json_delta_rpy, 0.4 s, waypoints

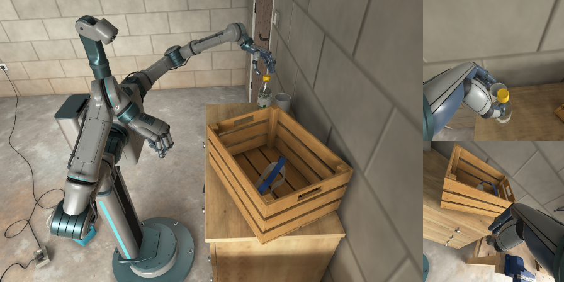R 289 -293 1217, 0 0 -100, 99 -15 0, 10, tips 15 35 122, 21 60 122, 4 60 123, -12 60 119, -27 63 108. L 684 263 1180, 15 -52 -84, -96 -27 -1, 54, tips 15 -13 122, 21 -82 123, 4 -82 123, -13 -82 119, -28 -83 106. Camera 473 -905 1756, -4 76 -64, 100 1 -5

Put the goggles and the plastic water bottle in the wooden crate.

{"right": {"position": {"x": 0.4, "y": 0.5, "z": 0.0}, "grip": 0.11, "thumb": {"thumb_x": 0.1, "thumb_y": -0.2, "thumb_z": 0.0}, "index": {"index_x": 0.5, "index_y": 0.0, "index_z": 0.1}, "middle": {"middle_x": 0.0, "middle_y": 0.2, "middle_z": 0.1}, "little": {"little_x": 0.2, "little_y": 0.5, "little_z": 0.1}}, "left": {"position": {"x": 4.2, "y": -16.0, "z": -28.0}, "rotation": {"roll": -0.1, "pitch": 0.0, "yaw": 0.0}, "grip": 0.51, "thumb": {"thumb_x": 0.0, "thumb_y": -3.3, "thumb_z": 0.0}, "index": {"index_x": 0.0, "index_y": 2.0, "index_z": 0.0}, "middle": {"middle_x": 0.0, "middle_y": 3.5, "middle_z": 0.0}, "ring": {"ring_x": 0.0, "ring_y": 3.5, "ring_z": 0.0}, "little": {"little_x": -0.1, "little_y": 2.2, "little_z": 0.3}}}
